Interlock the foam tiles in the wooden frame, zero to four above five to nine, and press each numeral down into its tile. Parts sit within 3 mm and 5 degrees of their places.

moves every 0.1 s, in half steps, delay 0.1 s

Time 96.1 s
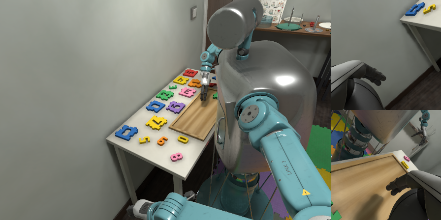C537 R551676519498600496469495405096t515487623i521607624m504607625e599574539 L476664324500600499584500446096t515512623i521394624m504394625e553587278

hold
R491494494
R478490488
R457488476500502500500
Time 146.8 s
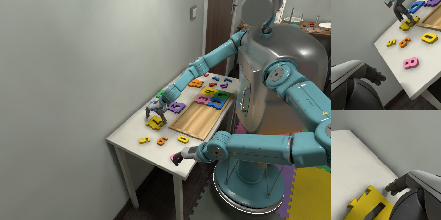C537 R474682471499600501415498552096t515487622i521605625m504607625e539629517 L514664373500600499584500446096t515512623i521394624m504394625e591587327

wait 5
R500510500t500505502i500498501m500498500
R498520501t500512502i500495501m500495500e499498498
R497522499t500510502m500495500e497494499
R497514499i500495500m500495500e497494499
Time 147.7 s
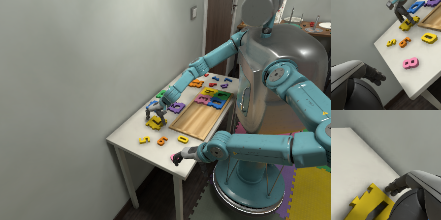C537 R474684471499600501415498552093t515494625i521601626m504604625e539629517 L514664373500600499584500446096t515512623i521394624m504394625e591587327

R500508500t500503500i500496500m500495500e500498500
Rt500498500i500501500m500495500
Rm500495500
Rt500502500i500498500m501500500
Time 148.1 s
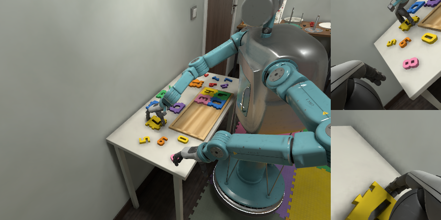C537 R474686471499600501415498552089t515495625i521600625m504598625e539628517 L514664373500600499584500446096t515512623i521394624m504394625e591587327

Rt500504500i500496500
Rm500501500
Ri500498500
Rt500503500i500497500m499498500
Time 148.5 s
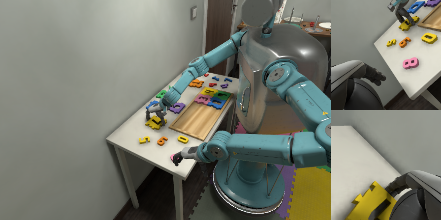C537 R474686471499600501415498552086t515497624i521598625m504599625e539628517 L514664373500600499584500446096t515512623i521394624m504394625e591587327

Rm500498500
R500498500i500497501
R500478500e492484506
R500456500500498500500e487476513
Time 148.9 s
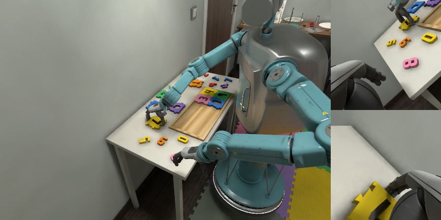C537 R474685471499600501415498552085t515497624i521597625m504598625e539628517 L514664373500600499584500446096t515512623i521394624m504394625e591587327

R506448501500494500500e488478522
R513454501499488498500
R523468506499476498500
R534480508502462499500
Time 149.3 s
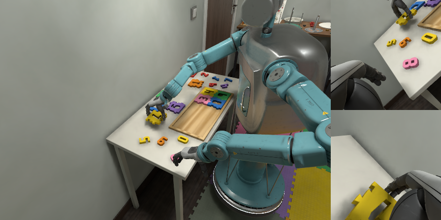C537 R476675471499600500411499546084t515498624i521597626m504597625e537624521 L514664373500600500584500446096t515512623i521394624m504394625e591587327

R547490512502448499500
R557496512501436497500t500504501m500499500
R563500515499430498500e519492596
R565502514499428498500
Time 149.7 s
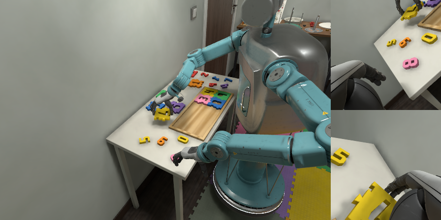C537 R487673474499600501400499507084t515498624i521596626m504597625e539625538 L514664373500600500584500446096t515512623i521394624m504394625e591587327

R566502516501428497500
R566500516501428497500
R565500514499426498500
R565500514499426498500e525468563
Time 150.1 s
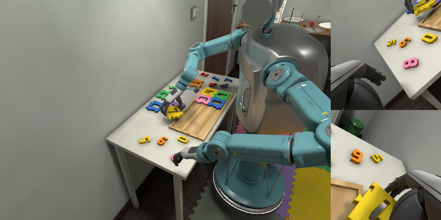C537 R503673477499600501414499449083t515499625i521596626m504597625e546621560 L514664373500600500584500446096t515512623i521394624m504394625e591587327

R566502516499428498500e523462555
R563500515499428498500
R563500515501426497500
R563500515501426497500
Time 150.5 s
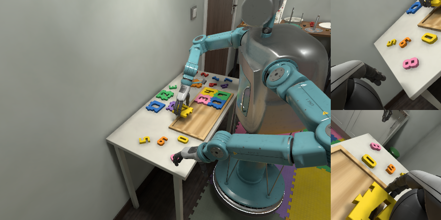C537 R515673480499600500447500415082t515499625i521596626m504597625e550615568 L514664373500600500584500446096t515512623i521394624m504394625e591587327

R565500514498428497500
R565500514498428497500
R563500515499428498500
R563500515499426498500
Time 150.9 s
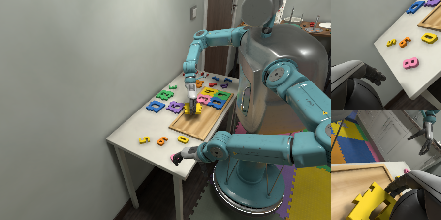C537 R529673483500600500498500400082t515499625i521596626m504597625e552609573 L514664373500600499584500446096t515512623i521394624m504394625e591587327

R563502515501426497500
R565502514501428497500
R562504513499428498500
R559508513500430500500e482502481
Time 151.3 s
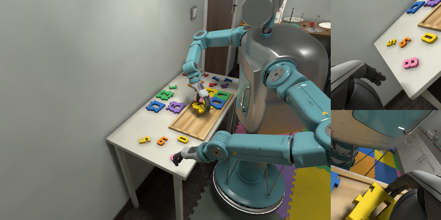C537 R543673487501600499550499413082t515499625i521596626m504597625e551610572 L514664373500600499584500446096t515512623i521394624m504394625e591587327

R553512510500440500500
R543516510501452497500
R529516507501466497500
R518512505500480500500
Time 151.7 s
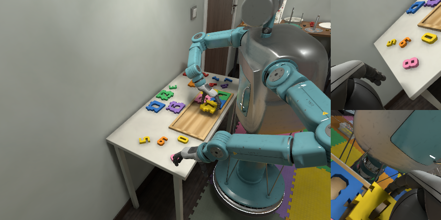C537 R554676489501600499580498440082t515500625i521596626m504597625e548611568 L514664373500600499584500446096t515512623i521394624m504394625e591587327

R508506502500490500500
hold
R500500500
hold
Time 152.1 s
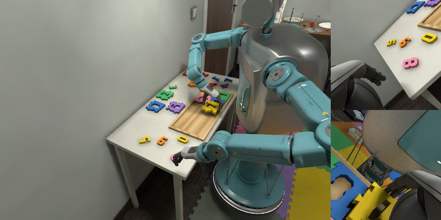C537 R556677489501600499584498446082t515500625i521596626m504597625e547612567 L514664373500600499584500446096t515512623i521394624m504394625e591587327

R500502500
R499508498502502499500
R498516497503504501500
R499520498503504501500
R500522500
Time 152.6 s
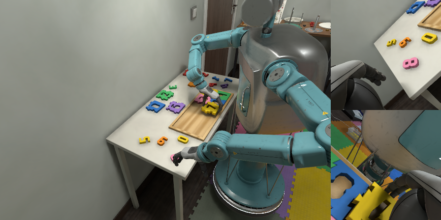C537 R555680489501600501583499444082t515500625i521596626m504597625e547614566 L514664373500600499584500446096t515512623i521394624m504394625e591587327

R500520500
R499514498i499497500m500499500
hold
R500502500
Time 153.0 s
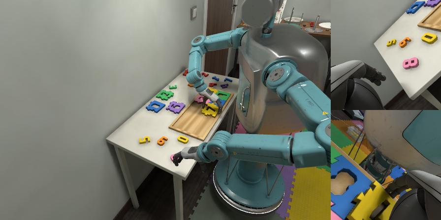C537 R555683489502600501583499444082t515500625i521595626m504597625e547615565 L514664373500600499584500446096t515512623i521394624m504394625e591587327

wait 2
Rt500501500i500499500
Rt500501500i501500500
Rt500499500i500501500m500501500
Rt500498500i500502500m500502500
Rt500497500i499503500m500503500
Rt500497500i500503500m500504500
Rt500494500i500505500m500507500
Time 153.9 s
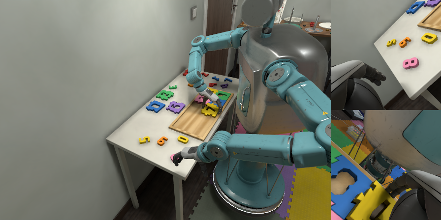C537 R555683489502600500583499444085t515497625i521598625m504598625e548615565 L514664373500600499584500446096t515512623i521394624m504394625e591587327

Rm500507500
Rm500506500
Rt500499500m500504500
Rm500501500
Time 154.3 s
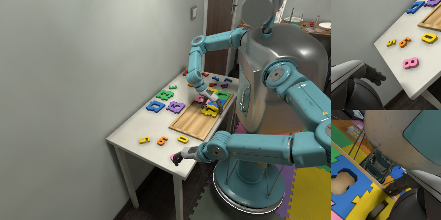C537 R555683489502600501583499444096t515492624i521603625m504605625e548615565 L514664373500600499584500446096t515512623i521394624m504394625e591587327

Rt500499500m500498500
Rm500497500
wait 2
R500492500m500498500
R498484501
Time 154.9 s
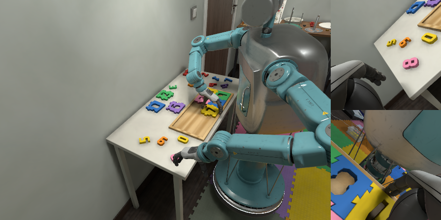C537 R555683489502600501583499444096t515491624i521603625m504604625e548615565 L514664373500600499584500446096t515512623i521394624m504394625e591587327

R493488504m500499500
R488496511
R485500513
R486500512
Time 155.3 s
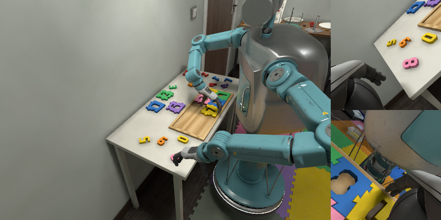C537 R553681491501600501583499444096t515491624i521603625m504603625e548614567 L514664373500600499584500446096t515512623i521394624m504394625e591587327

R492504506
R497508502
R500508500
R500502500
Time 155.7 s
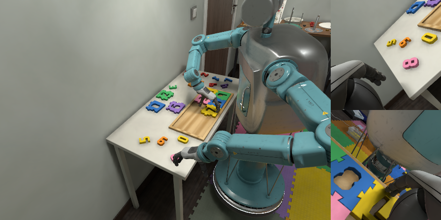C537 R552682492502600501583499444096t515491624i521603625m504603625e548614567 L514664373500600499584500446096t515512623i521394624m504394625e591587327

R500492500e496488501
R500480500
R500472500
R500474500
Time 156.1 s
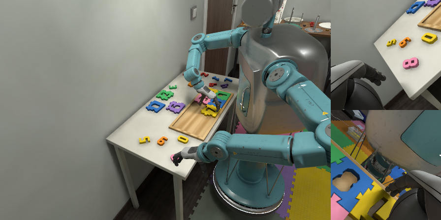C537 R552679492501600501583499444096t515491624i521603625m504603625e548612567 L514664373500600499584500446096t515512623i521394624m504394625e591587327

R500484500
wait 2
R500500500
R498498501t500498499i500502499m500503500
R492494506500506500500t500493497i500508497m500508498
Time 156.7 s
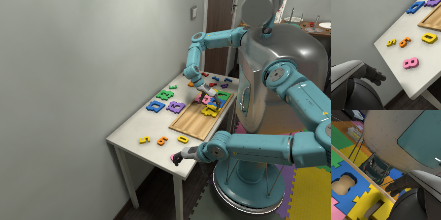C537 R552677492501600501583499444096t515491624i521603625m504603625e548611568 L514664373500600499584500446096t515512623i521394624m504394625e591587327

R483488514500512500500t500487494i500513494m500512495
R466488525500524500500
R451490538500534500500t500494496i500510494
R432492553498546501500t501499499i500507496
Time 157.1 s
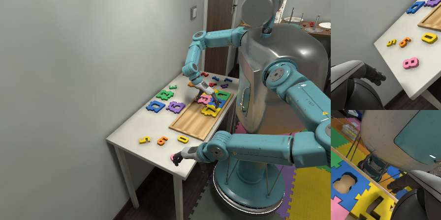C537 R548675495502600500577499437096t515480619i521611622m504613621e550609571 L514664373500600500584500446096t515512623i521394624m504394625e591587327

R419494562499556503500t502500500
R412498567499562503500t501500500e541482540
R409500569498562501500t501500499
R410500570498562501500t499500499
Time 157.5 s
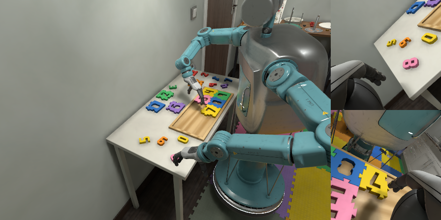C537 R532673507501600499547499412096t517479618i521614621m504615620e559606581 L514664373500600500584500446096t515512623i521394624m504394625e591587327

R410502570500564500500t499500500
R409500569501564502500
R409502569499562503500e511494509
R411508568498562501500e505496504
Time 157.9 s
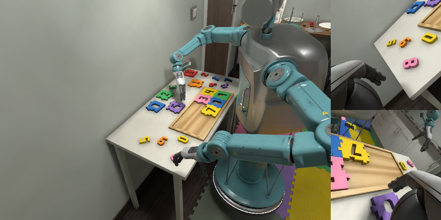C537 R512673522500600499501499400096t516479618i521614621m504615620e565606585 L514664373500600499584500446096t515512623i521394624m504394625e591587327

R416516564498560501500e499502498
R429526555498550501500
R443534544500540500500
R461532529501528502500
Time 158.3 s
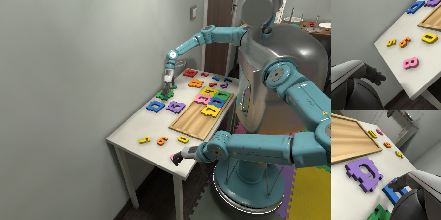C537 R494676536499600497460497409096t515479618i521614621m504615620e564606584 L514664373500600499584500446096t515512623i521394624m504394625e591587327

R477522516501516502500
R490512507
R497504499500502500500
hold
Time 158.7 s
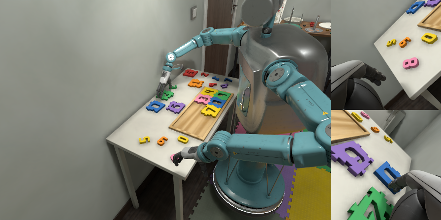C537 R488681541499600497447497415096t515479618i521614621m504615620e563609583 L514664373500600499584500446096t515512623i521394624m504394625e591587327

hold
R500512500499500503500
R498522501
R500524500
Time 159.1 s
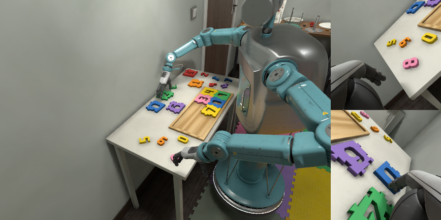C537 R488682540498600497447497416096t515479618i521614621m504615620e563609583 L514664373500600499584500446096t515512623i521394624m504394625e591587327

R500520500
hold
R500504500
hold
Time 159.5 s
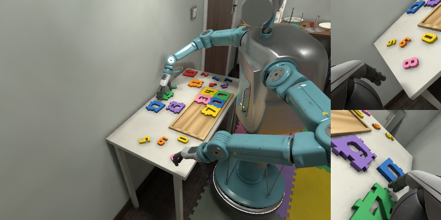C537 R488686541498600497447496416096t515479618i521614621m504615620e563612582 L514664373500600499584500446096t515512623i521394624m504394625e591587327

hold
Rt500504502i500487505m500495503
hold
hold
Rt500504502m500495502
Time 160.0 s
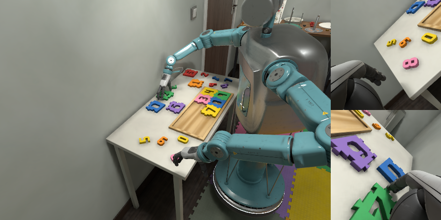C537 R488687540498600497447496416096t515482619i521603625m504612622e563612582 L514664373500600499584500446096t515512623i521394624m504394625e591587327

Rt500499499i501503499m500495502
Rm500496502
Rt500499499m500497501
Ri500503499m500497501
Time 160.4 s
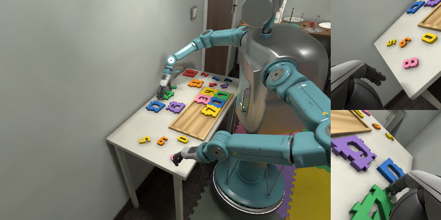C537 R488686541498600497447496416096t515481619i521601626m504606625e563612582 L514664373500600499584500446096t515512623i521394624m504394625e591587327

Rt500499500m500494500
hold
Rm500495500
Rm500494500
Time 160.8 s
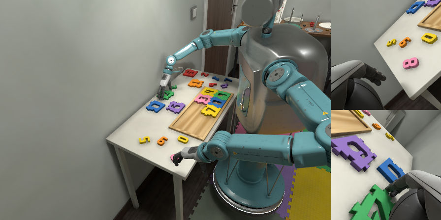C537 R488686541498600497447496416096t515480619i521602626m504601625e563612582 L514664373500600499584500446096t515512623i521394624m504394625e591587327

Rm500494500
Rm500495500
Rm500495500
Rm500495500
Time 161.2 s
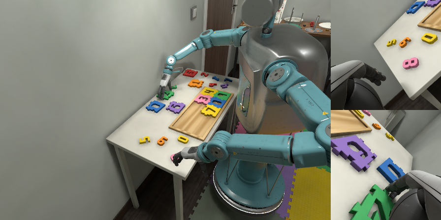C537 R488687541498600497447496416096t515479619i521602625m504595625e563612582 L514664373500600499584500446096t515512623i521394624m504394625e591587327

Rm500495500
Rm500495500
Rt500502501i500501500m500499500
Rt500504501
Rt500505502i500499500
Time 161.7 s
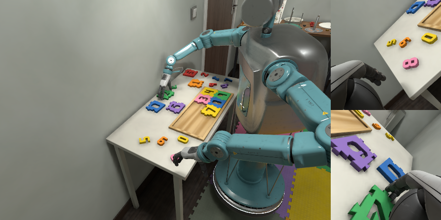C537 R488686541498600497447496416096t515479618i521602625m504589625e563612582 L514664373500600499584500446096t515512623i521394624m504394625e591587327

Rm500499500
Rt499502501m500498500
hold
hold
R500474500
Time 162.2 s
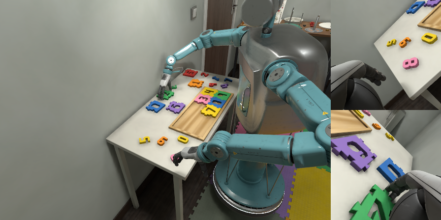C537 R488686541498600497447496416096t515482620i521601625m504591625e563612582 L514664373500600499584500446096t515512623i521394624m504394625e591587327

R502450499
R510446493e511466517
R519454485
R536466471t500502501m500497500
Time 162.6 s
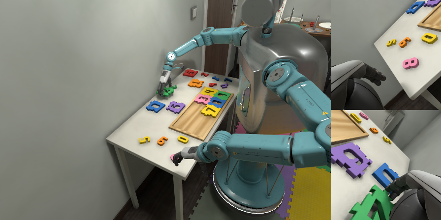C537 R489679540498600497447496416096t515482620i521601625m504591625e564607584 L514664373500600499584500446096t515512623i521394624m504394625e591587327

R556480455
R577490438502500499500
R591496427i500499501
R599500421e525486515
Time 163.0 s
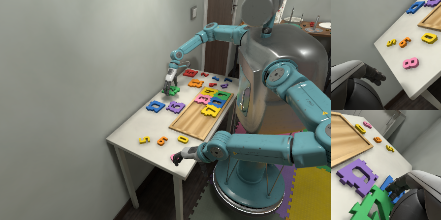C537 R500673531498600498446497416096t515482620i521601625m504590625e570602588 L514664373500600499584500446096t515512623i521394624m504394625e591587327

R602502419499500498500
R602504419
R597510422
R582514435501502497500
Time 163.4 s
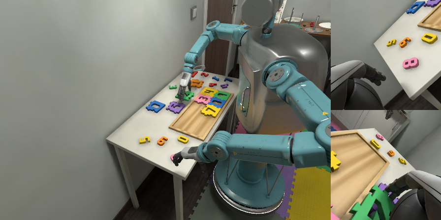C537 R522674514498600498446497416096t515482620i521600626m504590625e574602591 L514664373500600500584500446096t515512623i521394624m504394625e591587327

R565518449
R543516464499500498500
R527512479
R512506489
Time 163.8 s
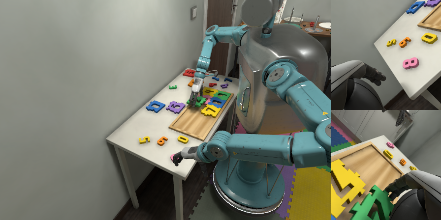C537 R536677502499600499446498416096t515482620i521600626m504589625e573608589 L514664373500600499584500446096t515512623i521394624m504394625e591587327

R505504497
hold
hold
hold
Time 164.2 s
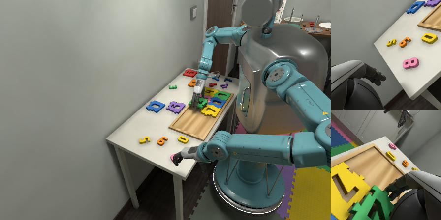C537 R538678501499600498446498416096t515482620i521600626m504589625e573610589 L514664373500600499584500446096t515512623i521394624m504394625e591587327

hold
R494506494501502502500
R491512490501506502500
R493518490
R496518493500502500500
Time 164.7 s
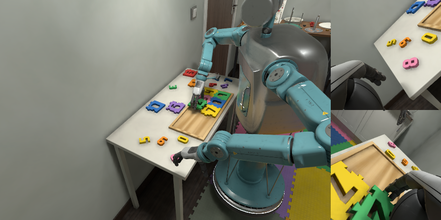C537 R537680499499600499444498417096t515483620i521600626m504589625e571612587 L514664373500600499584500446096t515512623i521394624m504394625e591587327

R499514498
R500510500
hold
hold
